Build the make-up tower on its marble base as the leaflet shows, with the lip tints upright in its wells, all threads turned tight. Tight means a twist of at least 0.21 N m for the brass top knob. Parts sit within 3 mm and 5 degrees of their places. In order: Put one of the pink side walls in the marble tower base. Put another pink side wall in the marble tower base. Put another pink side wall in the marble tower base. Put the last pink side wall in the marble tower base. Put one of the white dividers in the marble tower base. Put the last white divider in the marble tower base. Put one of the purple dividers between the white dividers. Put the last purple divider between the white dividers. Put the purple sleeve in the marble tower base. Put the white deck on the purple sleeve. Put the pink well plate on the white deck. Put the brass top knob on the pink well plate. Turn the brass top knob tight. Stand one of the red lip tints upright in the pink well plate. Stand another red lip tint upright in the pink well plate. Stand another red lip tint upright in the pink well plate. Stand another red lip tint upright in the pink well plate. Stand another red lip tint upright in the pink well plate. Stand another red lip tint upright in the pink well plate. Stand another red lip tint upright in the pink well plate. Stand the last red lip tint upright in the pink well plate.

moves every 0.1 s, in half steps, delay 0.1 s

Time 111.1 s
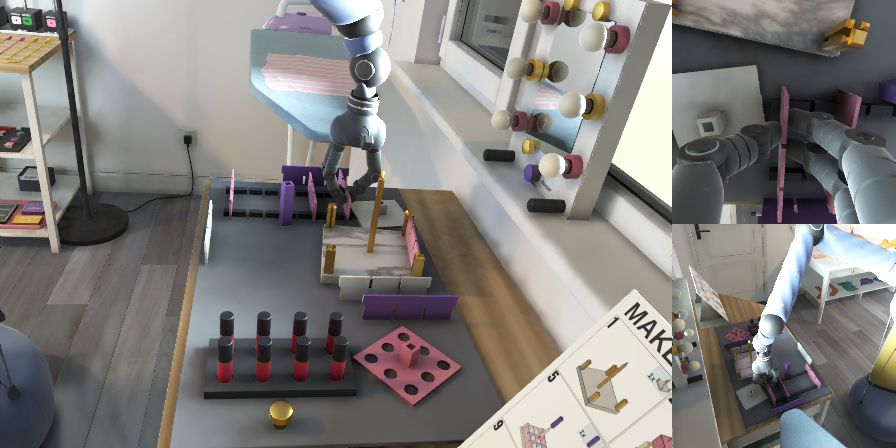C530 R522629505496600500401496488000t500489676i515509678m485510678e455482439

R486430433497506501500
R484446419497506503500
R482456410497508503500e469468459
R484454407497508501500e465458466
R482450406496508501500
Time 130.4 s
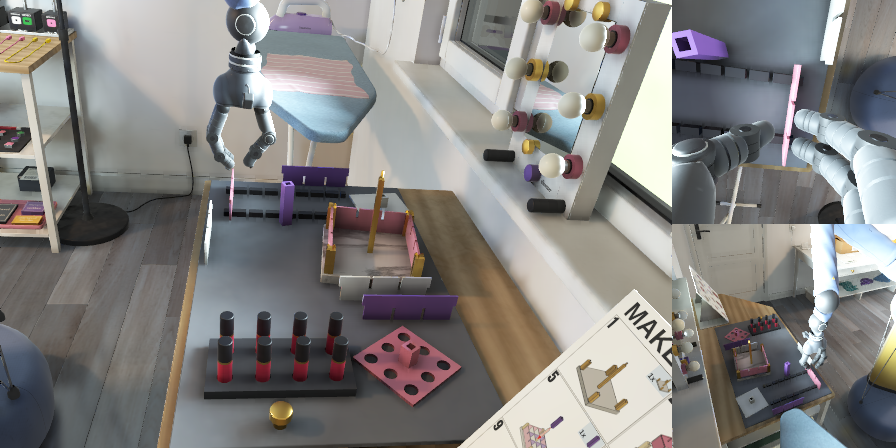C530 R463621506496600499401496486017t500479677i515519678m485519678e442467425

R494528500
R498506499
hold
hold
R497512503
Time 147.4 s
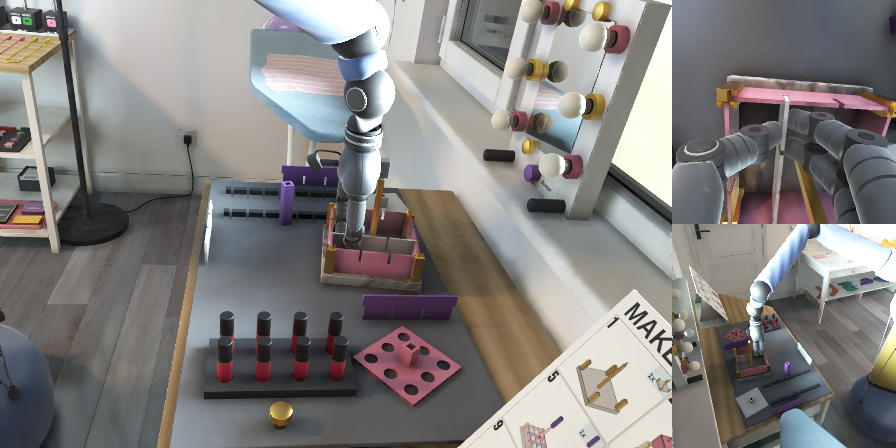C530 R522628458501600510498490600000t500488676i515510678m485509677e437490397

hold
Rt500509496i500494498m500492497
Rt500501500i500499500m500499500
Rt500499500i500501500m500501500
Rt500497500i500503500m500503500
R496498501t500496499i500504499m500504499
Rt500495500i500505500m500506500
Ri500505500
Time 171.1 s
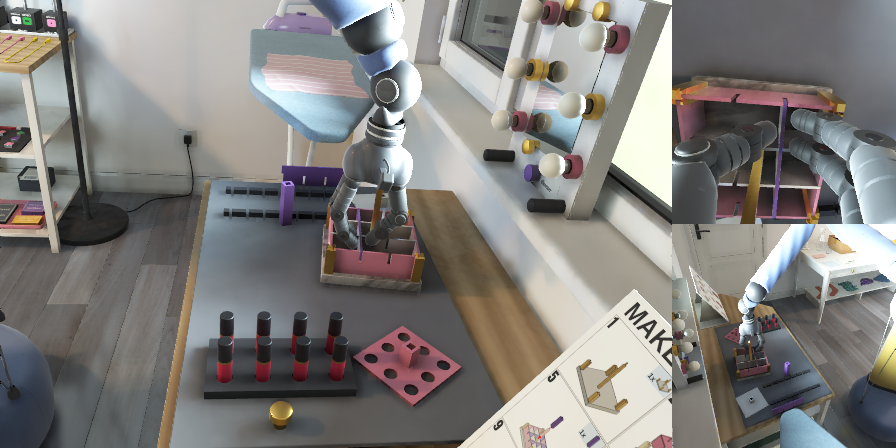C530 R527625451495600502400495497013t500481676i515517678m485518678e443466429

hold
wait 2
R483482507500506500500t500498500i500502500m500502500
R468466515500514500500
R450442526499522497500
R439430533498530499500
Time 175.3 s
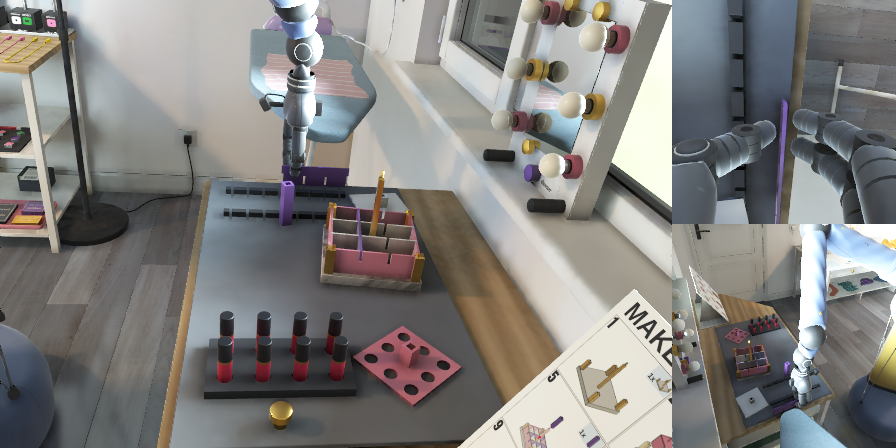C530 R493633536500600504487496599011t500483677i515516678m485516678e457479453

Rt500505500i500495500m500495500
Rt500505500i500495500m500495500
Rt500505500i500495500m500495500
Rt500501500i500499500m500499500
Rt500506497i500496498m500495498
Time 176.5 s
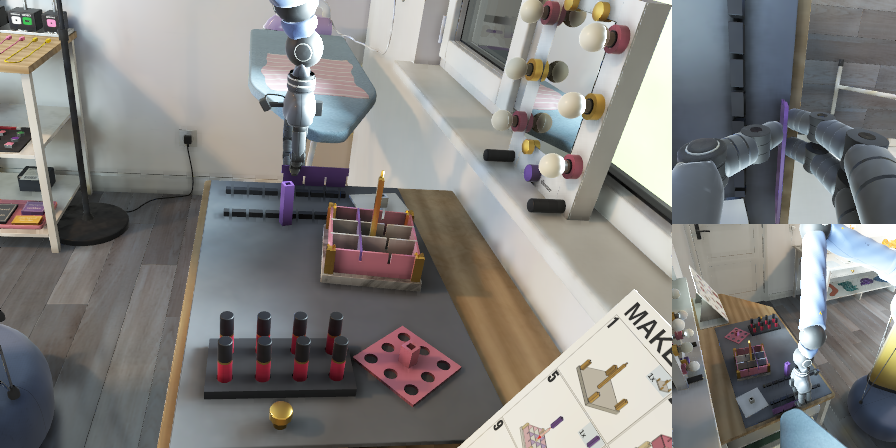C530 R493633536500600504487496599000t500489676i515510677m485510678e457479453

R502450492498496499500
R520436469498484499500
R540436441498470499500e478468470
R550440428497464501500e476468469
R554442423497462501500e478470476
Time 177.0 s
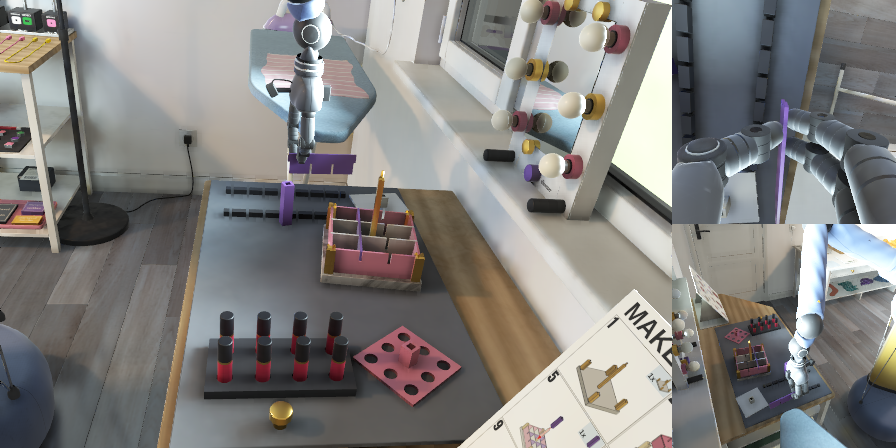C530 R501618526499600503469496595000t500489676i515510677m485510678e451471445

R556444423497462501500
R556442423498460499500
R554444423498460499500
R554442423496462501500
R553444425496462501500
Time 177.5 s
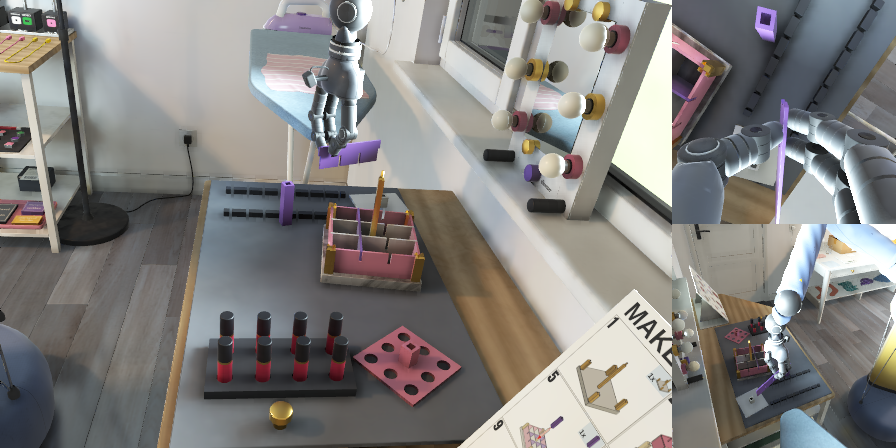C530 R515606507497600502440496580000t500489676i515510677m485510678e444462440

R555444425497460501500
R554444423497460501500e488472524
R554442423498462499500e490474530
R553442425500462500500e494478534
R553444425499460502500e501486538
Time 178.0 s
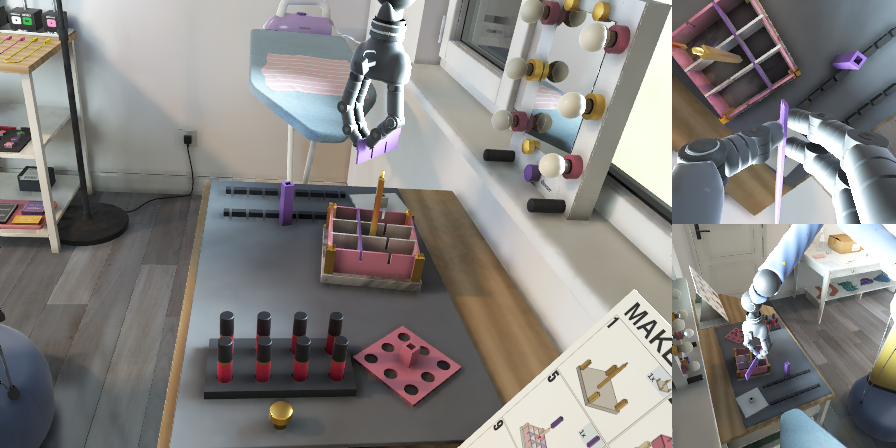C530 R530592487495600500416496554000t500489676i515510677m485510678e439453444

R550450423497460501500
R542462421497462501500
R525488416499462502500
R508518414500462500500
R496552421500466500500
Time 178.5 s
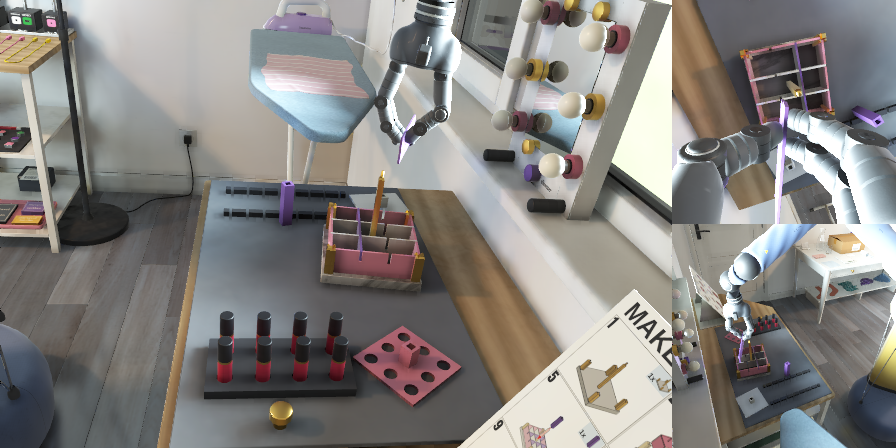C530 R542585463493600497402494516000t500489676i515510677m485510678e439451448

R488576431499472502500
R489594455499482502500
R491602474500490500500
R495584490
R495556494499498497500
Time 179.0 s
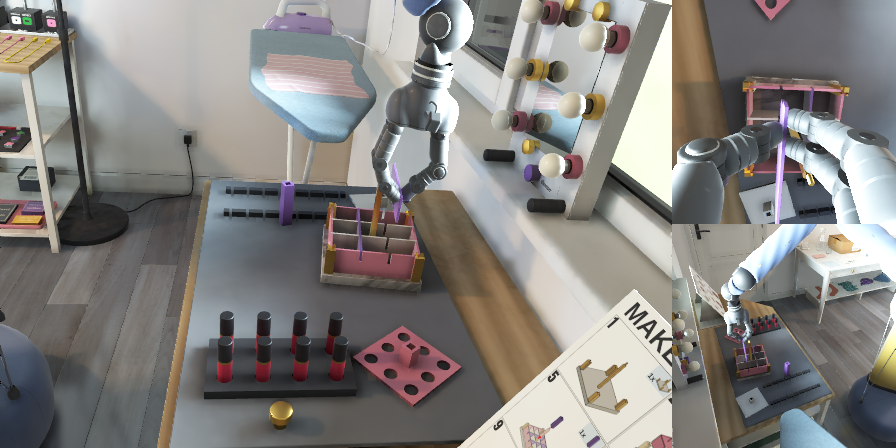C530 R540607452492600496400492501000t500489676i515510677m485510678e445462443

R494526498
R495504503
hold
hold
hold
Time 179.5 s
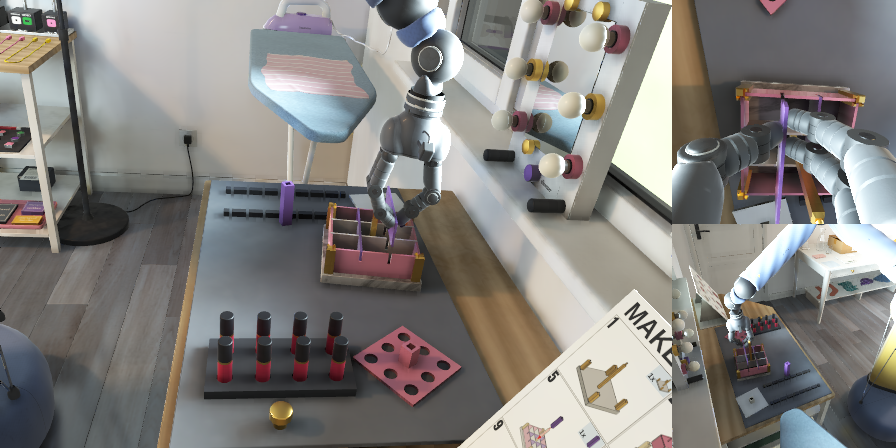C530 R540613452493600496400493500000t500489676i515510677m485510678e447464443

hold
R496500499502500501500
R496506499
R496508499502500501500
R496506501
R497502503
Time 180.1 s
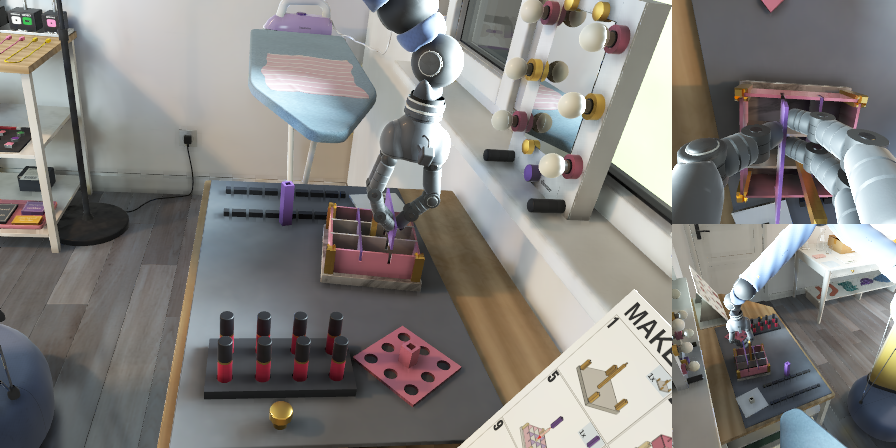C530 R540615451492600497400492500000t500489676i515510677m485510678e447466442

R497502503
R496504499504500499500
R497508497509500499500
R497514495
R497518497
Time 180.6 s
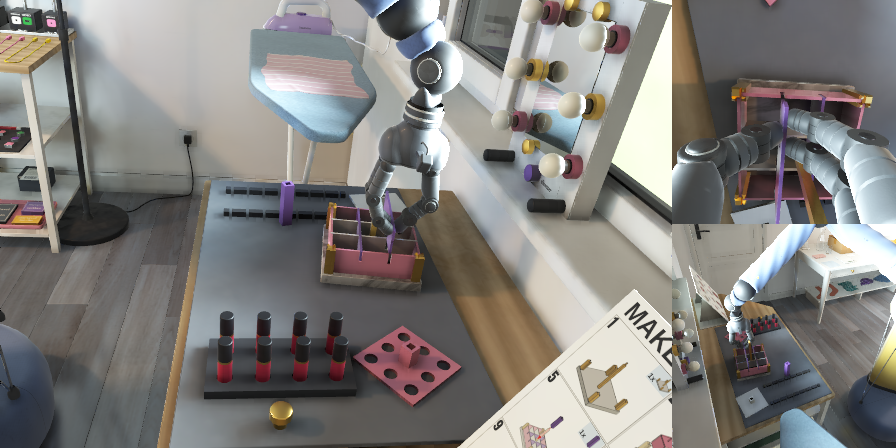C530 R540618452492600501400492500000t500489676i515510677m485510678e447468438

R496518499
R497512501
R497506501
R496502501
R496498499
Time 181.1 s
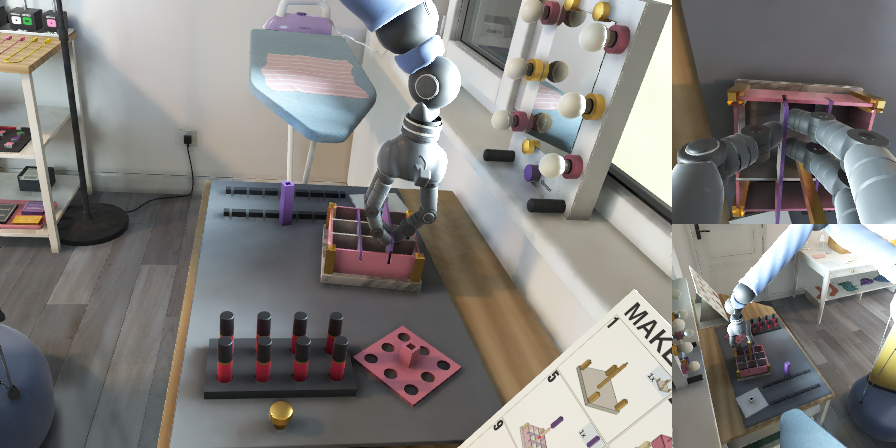C530 R540622452492600501400492500000t500489676i515510677m485510678e449470438

R499498497
hold
R498500499
R496500501
R496500501
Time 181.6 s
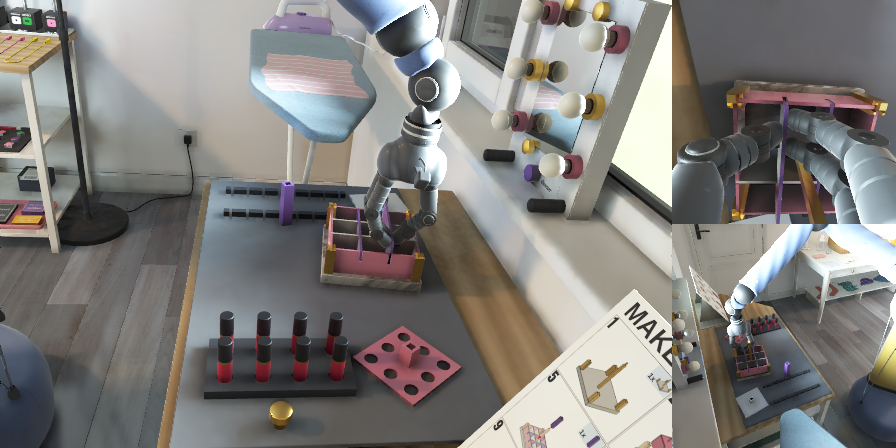C530 R540623451492600501400492500000t500489676i515510677m485510678e449471438

hold
R500498500
R498500499
R496502499
hold
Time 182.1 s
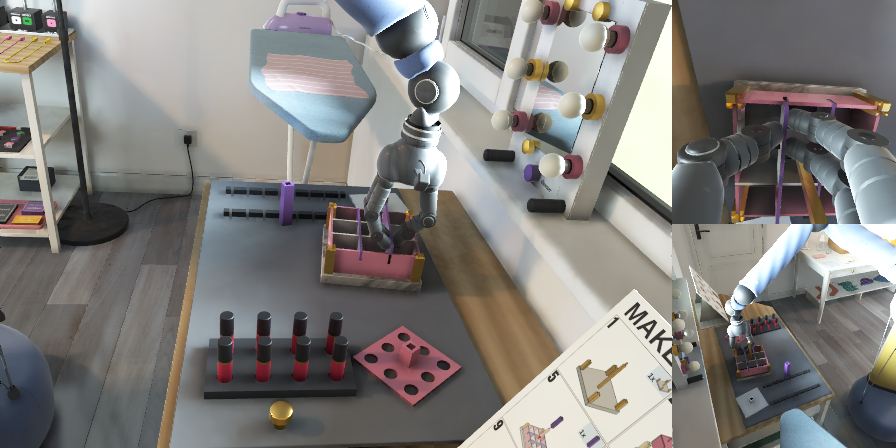C530 R540624451492600501400492500000t500489676i515510677m485510678e449472438

R497498501
R497496501
Rt500515493i500487494m500486493
hold
hold
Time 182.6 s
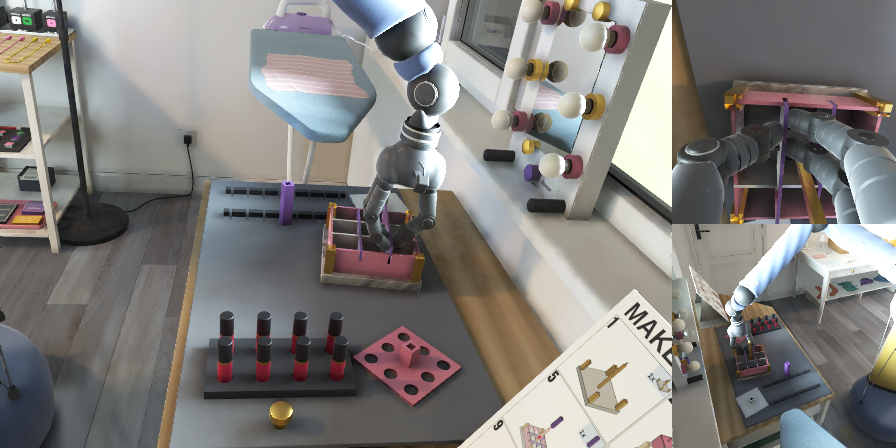C530 R540625451493600501400493500000t500489676i515510677m485510678e449472438

Rt500508497i500493498m500493498
Rt500501500i500500501m500500501
Rt500499500i500502500m500502500
Rt500497499i500503499m500502499
Rt500496499i500504499m500503499
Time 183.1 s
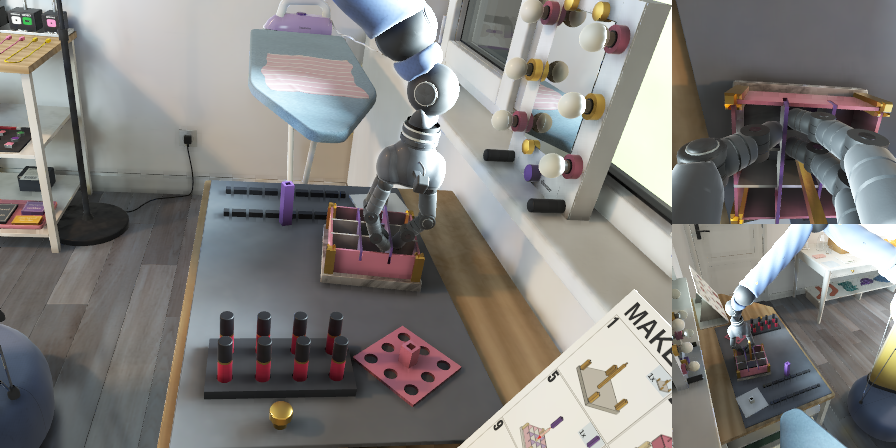C530 R540625451493600501400493500002t500487677i515512678m485512678e449472438

Rt500495500i500505500m500505500
hold
Rt500497500
Rt500498500m500502500
hold
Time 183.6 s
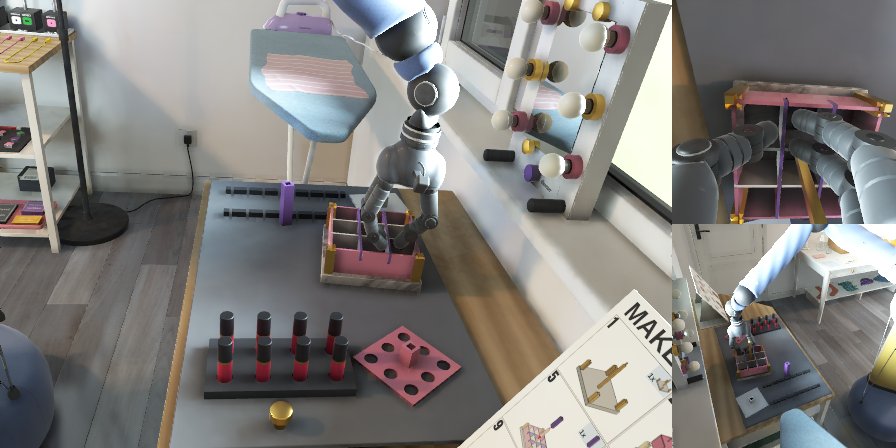C530 R540624451493600501400493500013t500481676i515517678m485517678e449472438

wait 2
R490478499
R478460497500498500500t500495500i500505500m500505500
R445460495501492498500t500490500i500510500m500510500
R411472495501486498500
R392482495501482498500e459450477
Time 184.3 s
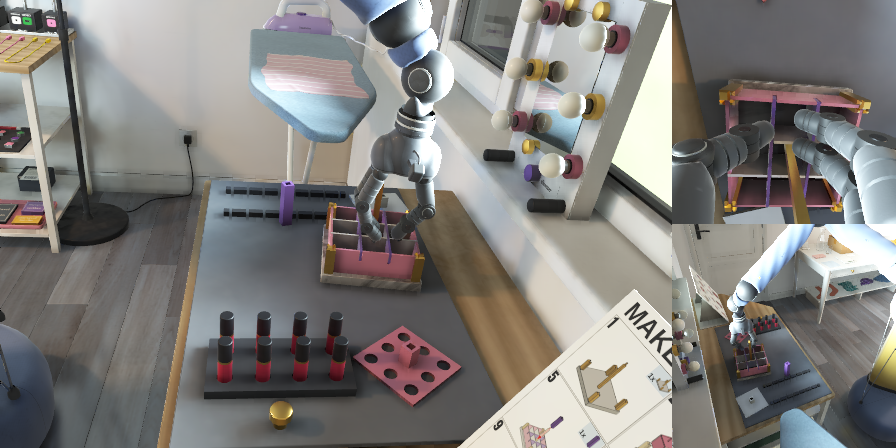C530 R529618450494600501400494494029t500473676i515525678m485525678e442462432

R394486504500482500500
R399488527500482500500
R411490549500480500500
R428490574500480500500
R444490589501482498500
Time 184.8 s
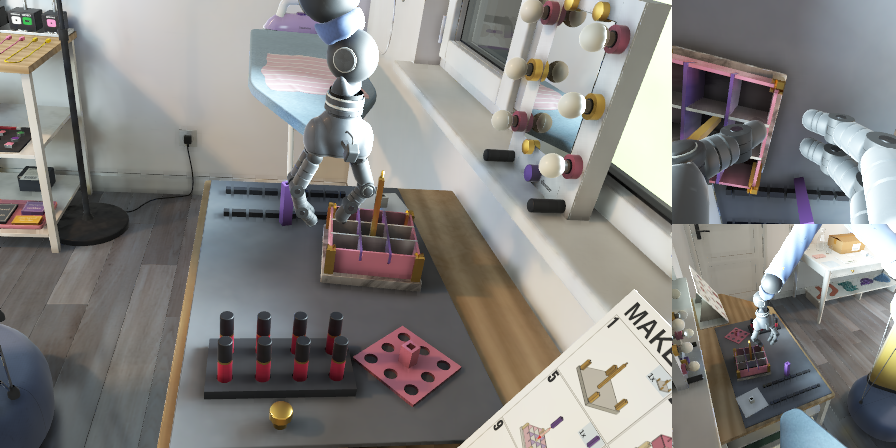C530 R507616457496600500403496478033t500471676i515527678m485527678e432449431

R455490597501482498500e508488540
R458490598500482500500e512492548
R460490601500484500500e514500540
R464492593501486498500e517518505
R472498569503488499500e519526492
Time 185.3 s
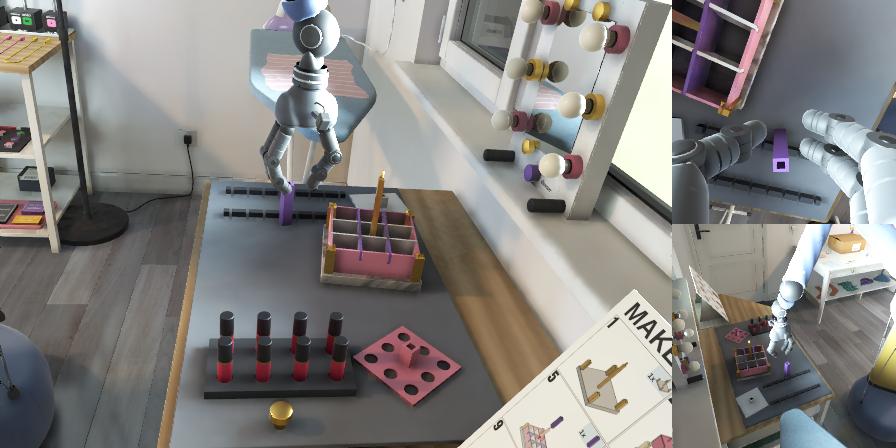C530 R495614483497600498407497463033t500471676i515527678m485527678e433446440

R482508538502492501500
R490508518
R495504509
R497498503
hold
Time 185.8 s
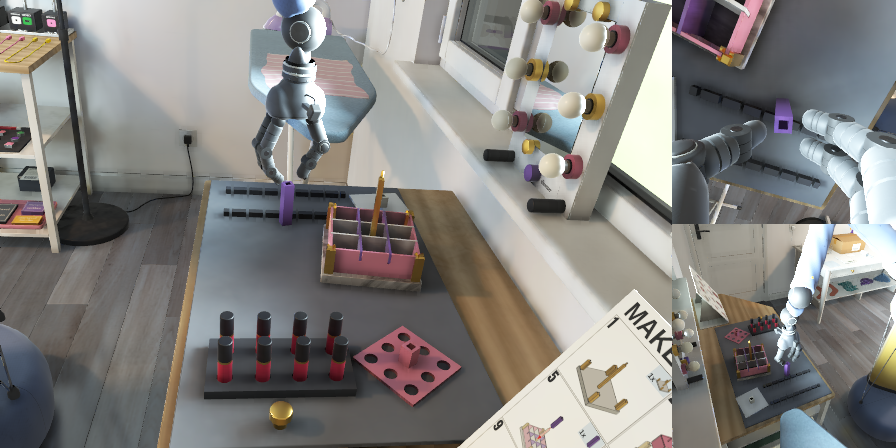C530 R492616492498600499409497459033t500471676i515527678m485527678e435448441

hold
hold
R498512499
R498528499
R498536499
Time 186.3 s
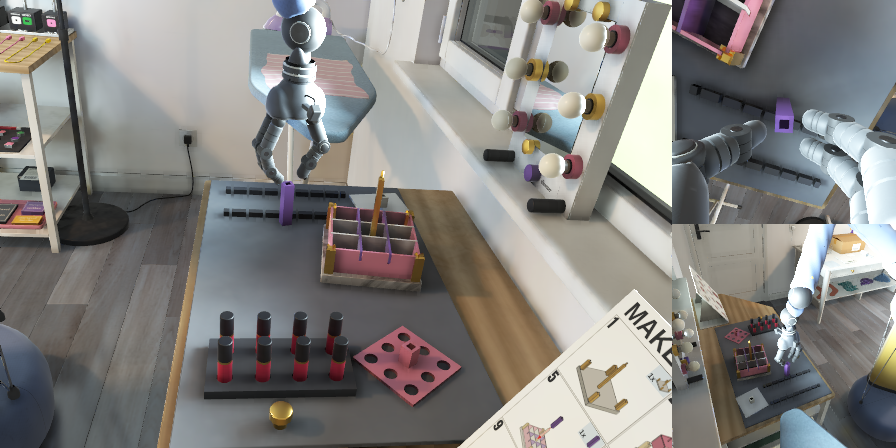C530 R492618492498600499409497459033t500471676i515527678m485527678e437450441

R498534499
R496518499
hold
hold
Rt500503500i500496500m500496500
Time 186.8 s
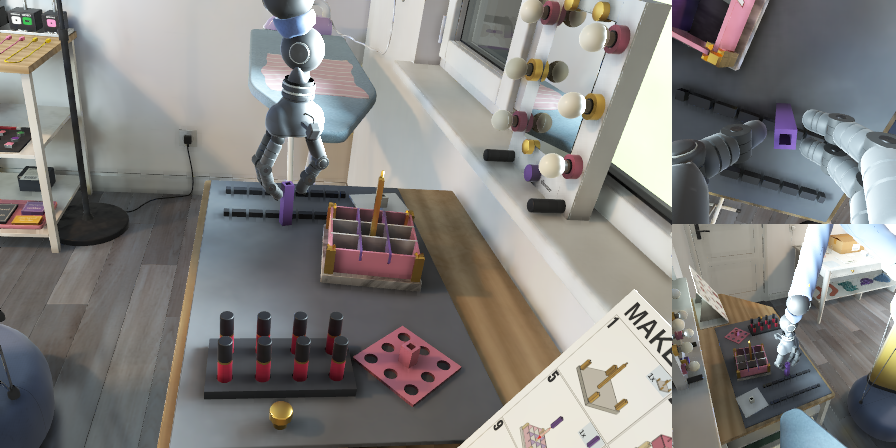C530 R492624492498600499409497459033t500471676i515527678m485527678e439454441

Rt500504500i500495500m500495500
Rm500495500
Rt500504500i500495500m500495500
Rt500504500i500495500m500495500
Rm500495500
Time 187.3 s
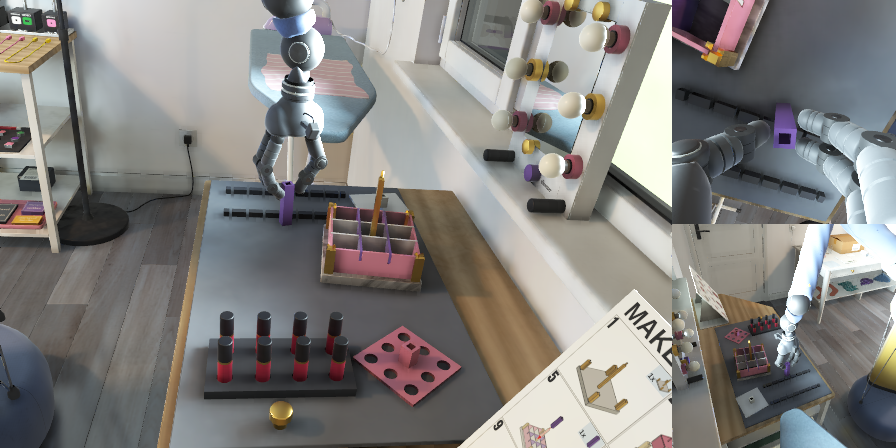C530 R492624492498600499409497459021t500477676i515521678m485521678e439454441

Rt500504501i500495500m500495500
Rt500504501i500495500m500495500
Rt500499500i500495500m500495500
Rt500503499i500498499m500498499
Rt500509496i500495497m500494497
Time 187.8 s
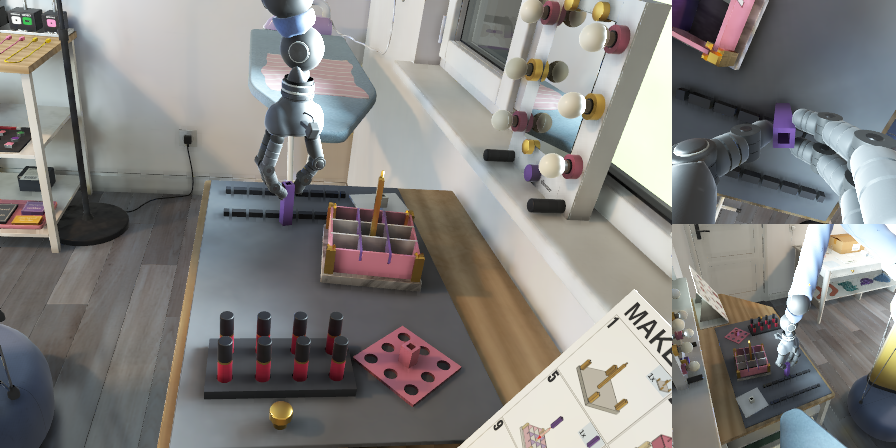C530 R492624492498600499409497459016t500478677i515516678m485516679e439454441

Rt500516494i500492496m500492496
Rt500515494i500490496m500490496
hold
Ri500489496
Rm500490496
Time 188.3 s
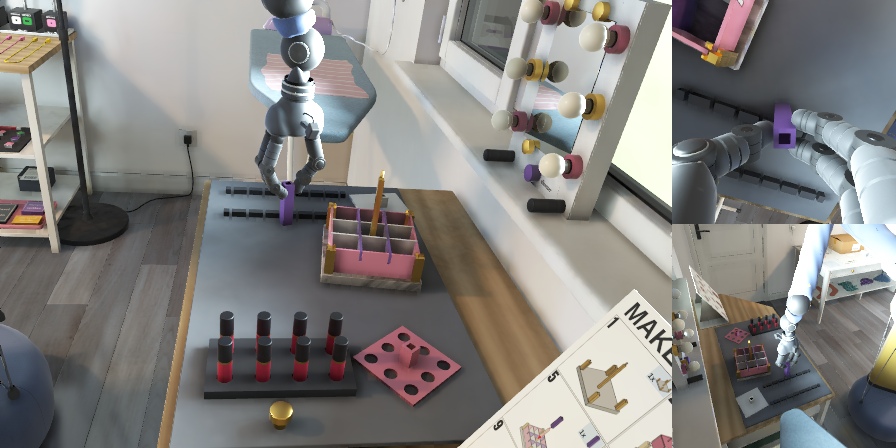C530 R492624492498600499409497459013t500481676i515517678m485516678e439454441

hold
R497492501
R497476501
R498452499
R504422495
R511400491500504500500
R522392484500508500500e463474463
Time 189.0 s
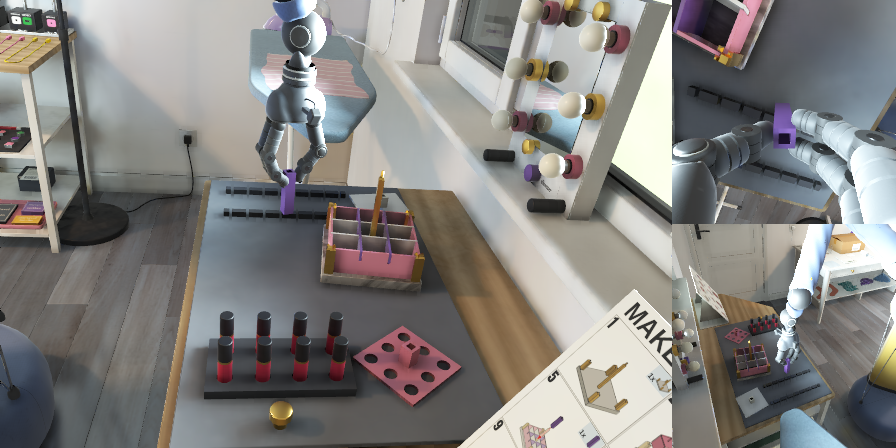C530 R493612491498600499409498459013t500481676i515517678m485516678e432445439

R533396477500512500500e470486461
R546410466499516502500
R559418460499520502500
R567430454498524499500
R573440450498526499500
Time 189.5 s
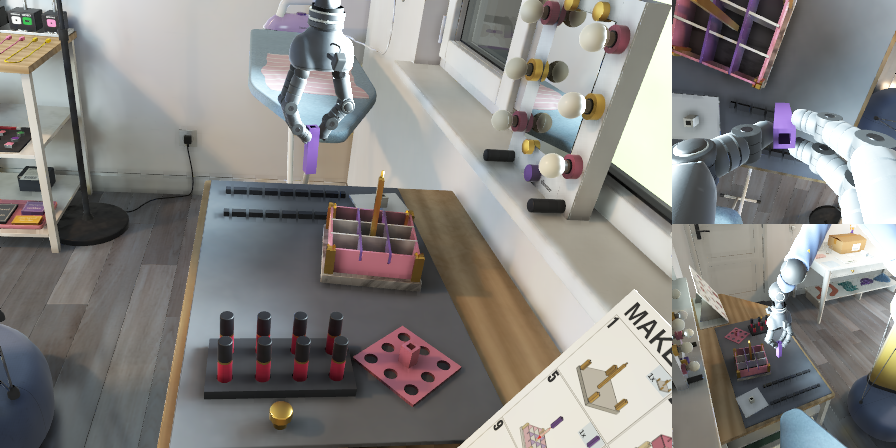C530 R505588483497600500404497473013t500481676i515517677m485516678e424440432

R576448445500528500500
R579452443500528500500
R579454443497528501500
R575458448498526499500
R554484461498518499500
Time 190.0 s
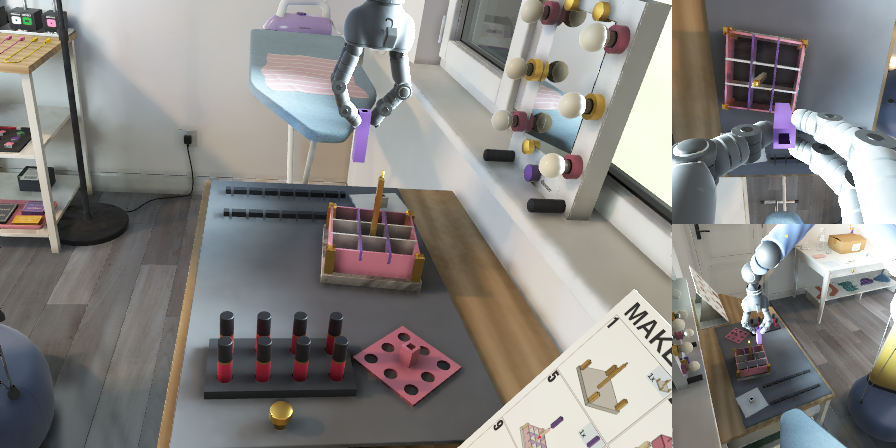C530 R529574467496600501400496501013t500481676i515516677m485516678e428443435

R529512476498510499500
R510516488
R501504498501502498500
hold
hold
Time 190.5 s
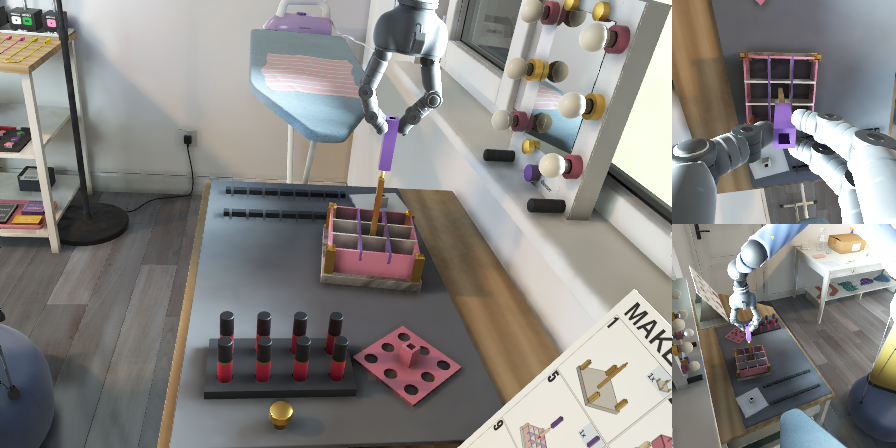C530 R534577464496600501400496506013t500481676i515516677m485516678e431446435

hold
hold
hold
hold
hold
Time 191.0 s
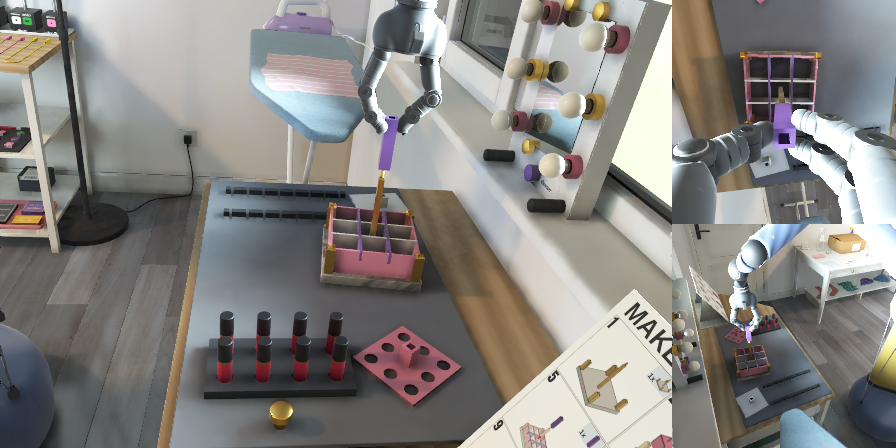C530 R534577464496600501400496505013t500481676i515516677m485516678e431446435

R496504499
R498512499498500499500
R497516501
R497514501
R496510499501500498500
R496508499
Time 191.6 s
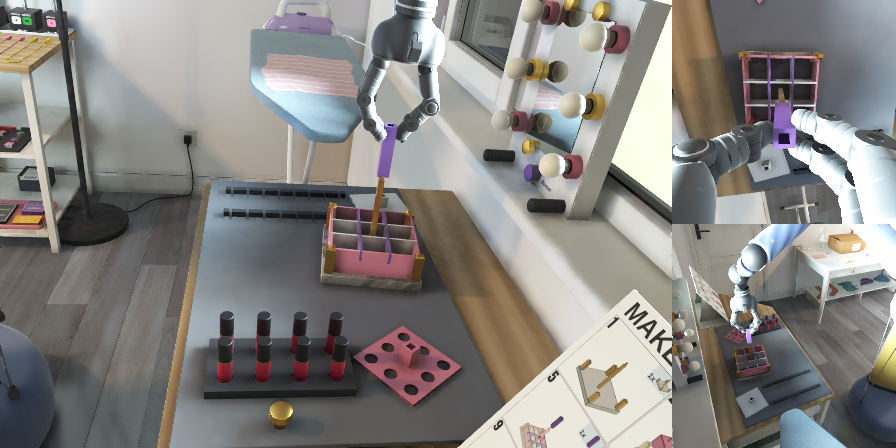C530 R534581464496600500400496506013t500481676i515516677m485516678e433448435

R496508501
R497512501
R498532499
R496552499
R496562499
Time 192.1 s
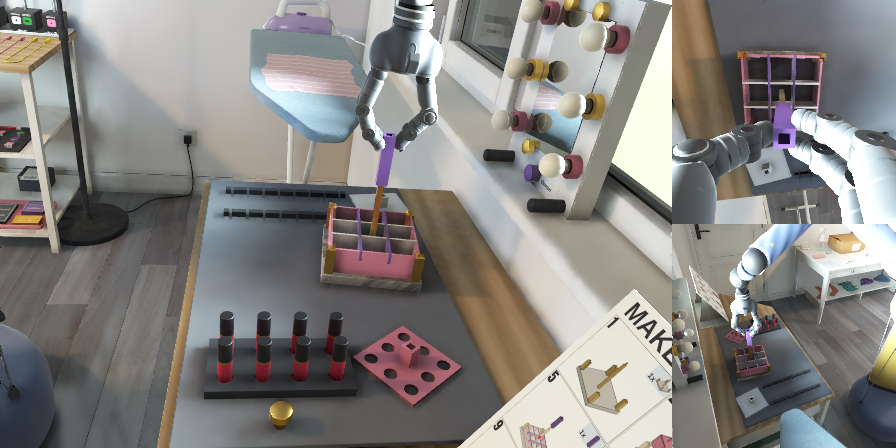C530 R534587464497600500400497505013t500481676i515516677m485516677e436453433

R498560499
R496562501
R497562501
R498562499
R498562499e529544503
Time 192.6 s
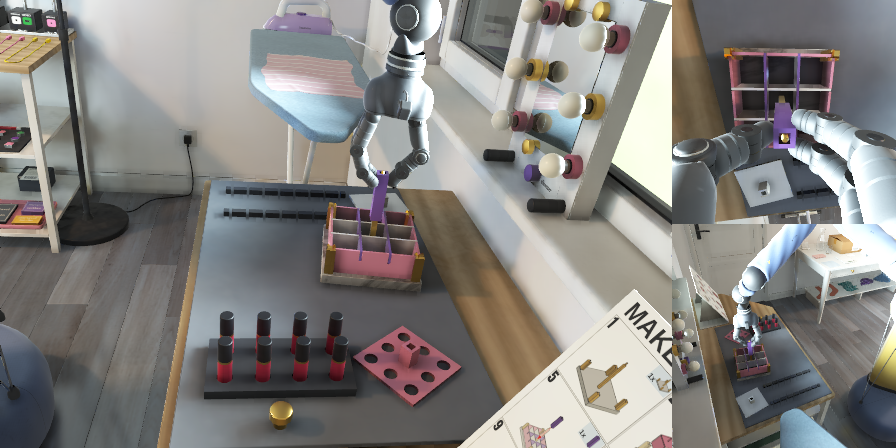C530 R534607464496600500400496506012t500481676i515517678m485516678e442462432

R496562501
R497558501
R498536499
R496516499
hold
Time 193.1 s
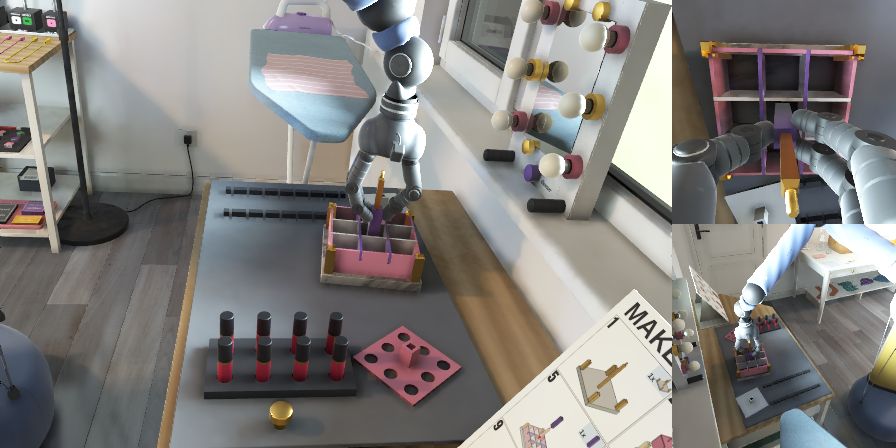C530 R534619464496600500400496506012t500481676i515517678m485516677e446469432

hold
Rt500510496i500492497m500492497
R497498501500502500500t500507498i500494499m500495499
Rt500502499i500498499m500498499
Rt500499500i500501500m500501500
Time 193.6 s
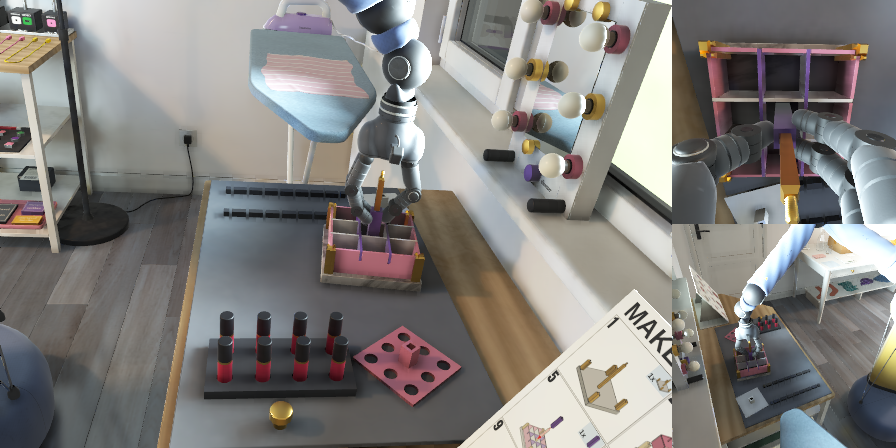C530 R534619464497600500400497507014t500480676i515517678m485516678e446469431

Rt500498500i500502500m500502500
Rt500497500i500503500m500503500
Rt500496500i500504500m500504500
Rt500495500i500505500m500506500
Rt500497500
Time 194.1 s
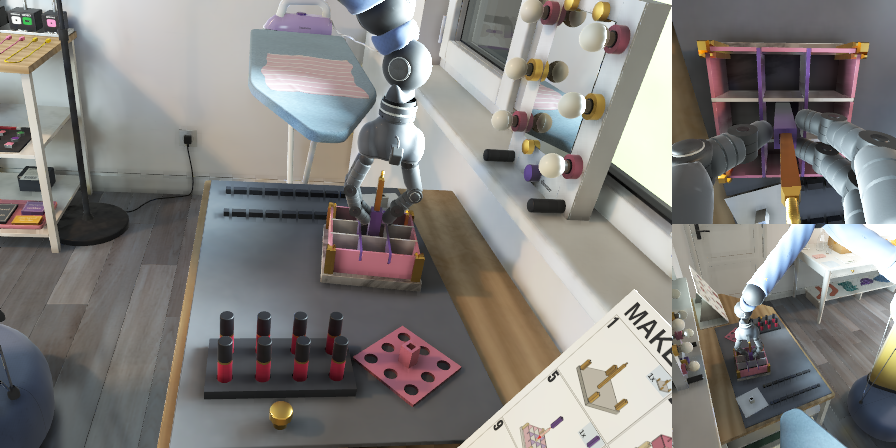C530 R534620464497600500400497506023t500476676i515522678m485521678e446470431

hold
hold
R498496499m500501500
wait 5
R496494499
hold
hold
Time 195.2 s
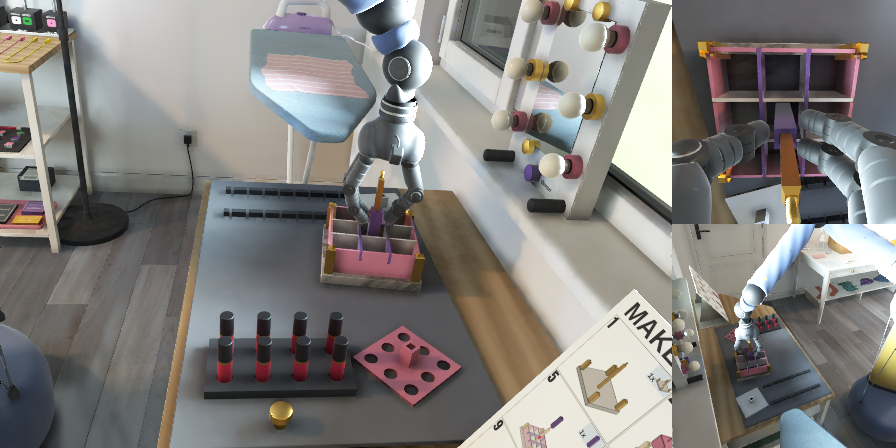C530 R534620464497600500400497506027t500475676i515524678m485524678e446469431

hold
R497476501
R495458509500498500500t500496500i500503500m500503500
R490450537500492500500
R485458567500486500500i500503500
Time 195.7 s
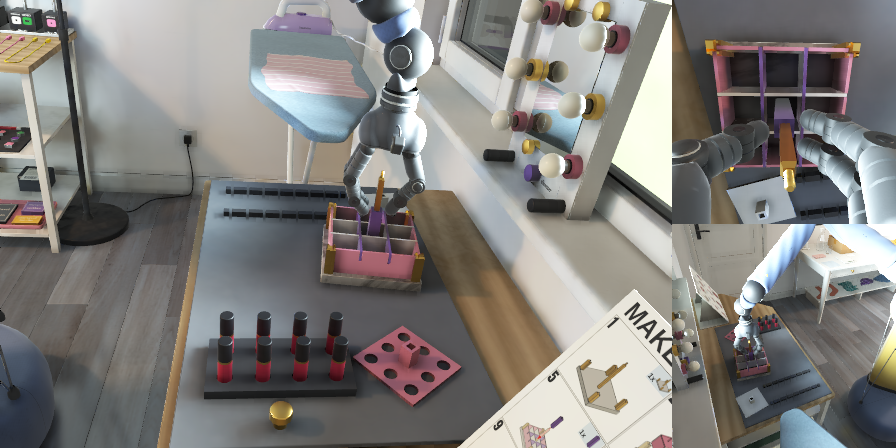C530 R533613468497600500400497504031t500472676i515526678m485526678e444465433

R483484587500484500500
R482512595500482500500
R487528594500480500500
R498528594501480498500
R518528590503480499500
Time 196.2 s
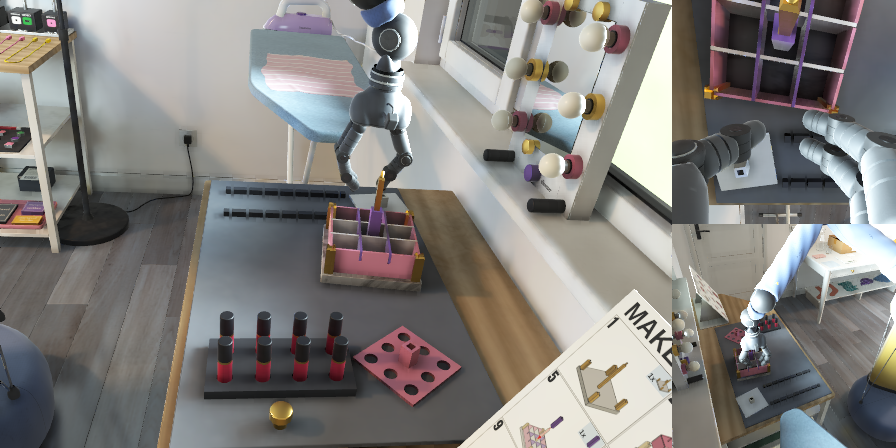C530 R531617494497600499401497485034t500471676i515528678m485527678e448465448

R537528583503480499500
R549540570503482499500
R551548558503484499500
R533548534
R513540512501496498500
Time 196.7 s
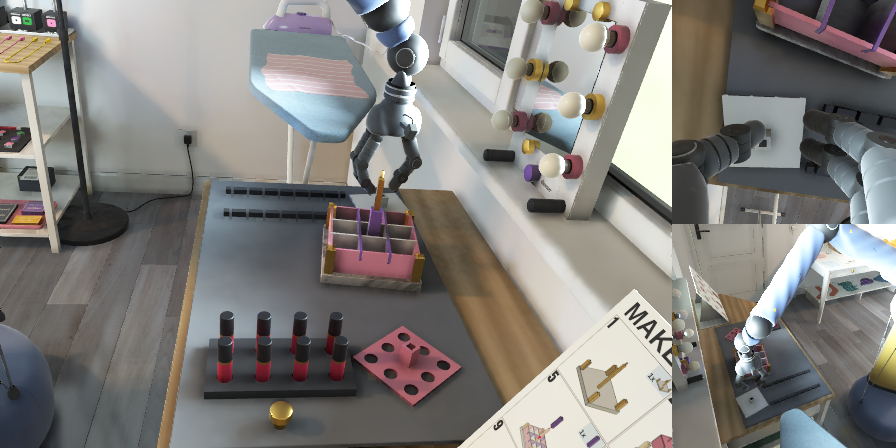C530 R542629510497600499404496472034t500471676i515528678m485527678e457476468

R503520499
hold
hold
hold
R500492521
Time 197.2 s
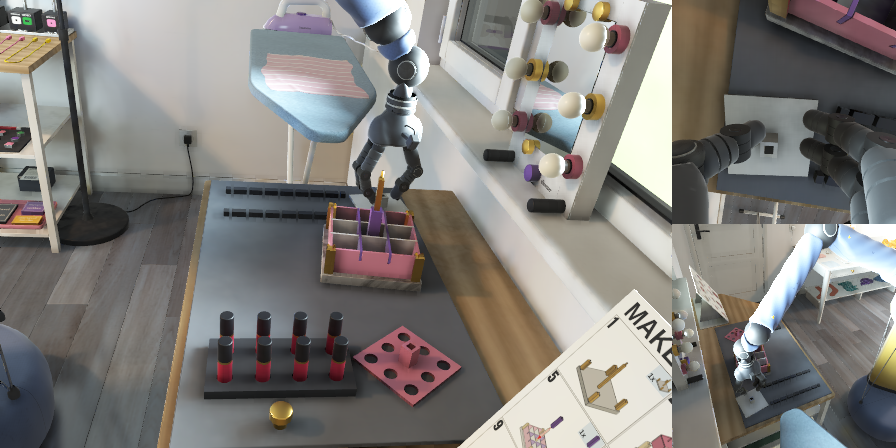C530 R542631510497600499404497471034t500471676i515528678m485527678e458478469

R502486539
R501492542501500498500
R500502534
R498504518
hold
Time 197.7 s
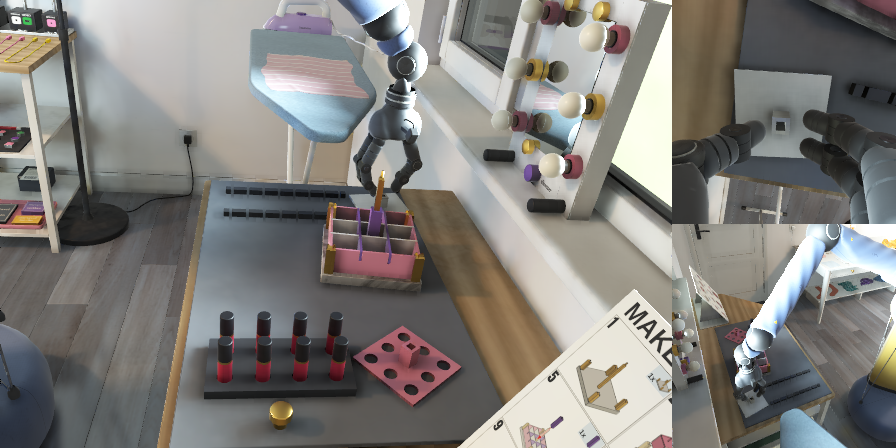C530 R543631518498600499404498472034t500471676i515528678m485527678e459479475

R498496499
hold
R497498501
R498510499
R500524500
R500532500
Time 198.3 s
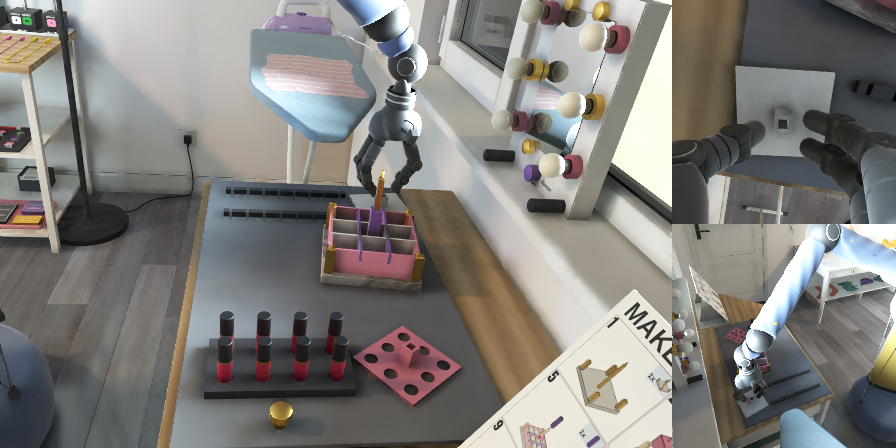C530 R543633519498600499404498472034t500471676i515528678m485527678e460481476

R498528499
R496514499
hold
hold
Rt500503500i500496500m500496500
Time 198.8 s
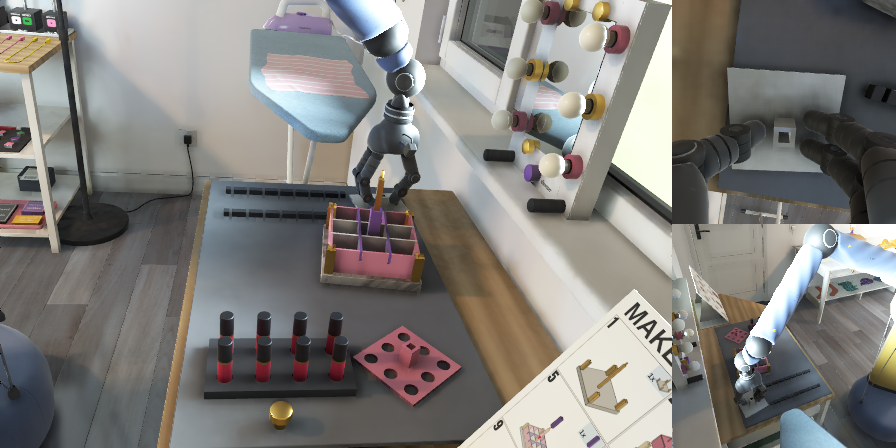C530 R543638519498600499404498472034t500471676i515528678m485527678e461484476

Rt500504500i500495500m500495500
Ri500495500
Rt500504500i500495500m500495500
R498496499t500504500i500495500m500495500
Ri500495500
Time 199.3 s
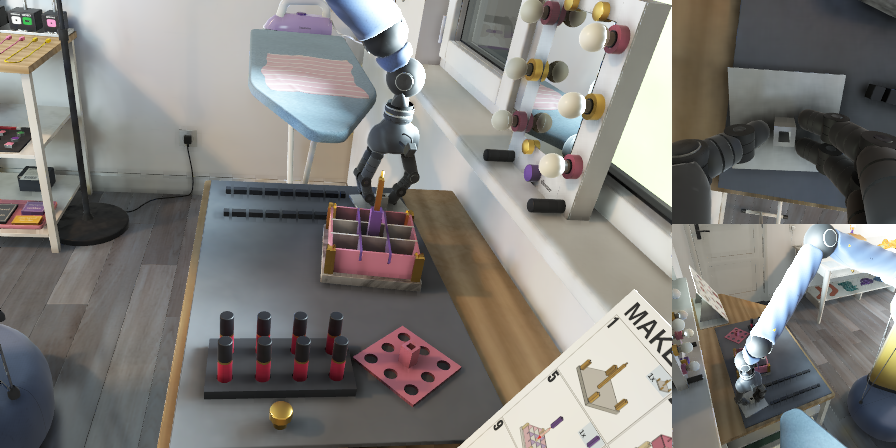C530 R544638519498600499404498472022t500476676i515521678m485521678e461484476

Rt500504500i500495500m500495500
Rt500504500i500495500m500495500
Ri500495500m500495500
Rt500499500i500499500m500499500
Rt500506498i500495498m500496498
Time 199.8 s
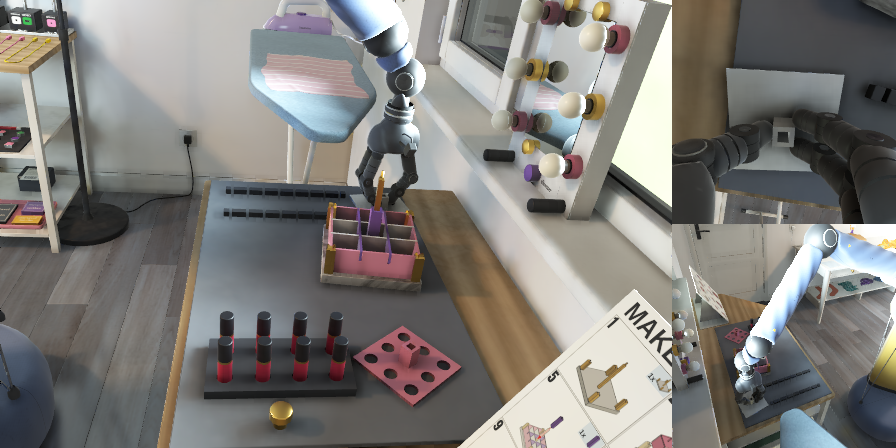C530 R544638519498600499404498472016t500478677i515517679m485516678e461484476

Rt500513495i500490496m500491496
Rt500518493i500487495m500488495
hold
Rt500517493i500486494m500488495
hold
hold
